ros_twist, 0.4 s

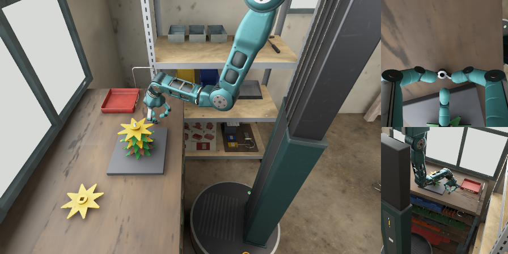R 466 -116 843, 0 0 -100, -81 59 -1, 30, tips 0 -24 136, 20 11 136, -20 11 135. Base. Camera 118 628 1518, 17 -72 -67, -97 -23 0

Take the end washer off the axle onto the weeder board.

twist: {linear: {x: 0.003, y: 0.021, z: 0.221}, angular: {x: 0.01, y: 0.02, z: 0.04}}
gripper: {position: 0.056}
thumb: {thumb_x: 0.000, thumb_y: -0.012, thumb_z: 0.013}
index: {index_x: 0.015, index_y: 0.009, index_z: 0.017}
middle: {middle_x: -0.013, middle_y: 0.007, middle_z: 0.016}
cmd_vel: {linear: {x: 0.000, y: 0.000}, angular: {z: 0.000}}
